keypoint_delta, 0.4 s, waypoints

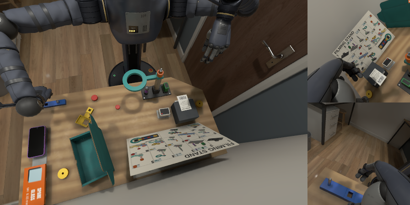R -477 721 267, -25 97 -3, -21 -3 98, 57, tips 15 11 124, 24 83 125, 7 82 126, -10 40 66, -22 39 59. L 271 452 407, 0 100 0, 11 0 99, 43, tips 14 -18 124, 24 -76 126, 6 -76 125, -10 -40 66, -22 -39 59. Base. Camera 784, 11 92 36, 99 -12 0

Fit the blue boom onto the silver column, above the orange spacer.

R497517499500499504501500495t500500500i500500500m500500500r500500500l500500499 L500500500501499503500499495t500500500i500500500m500500500r500500500l500500500 B500500500
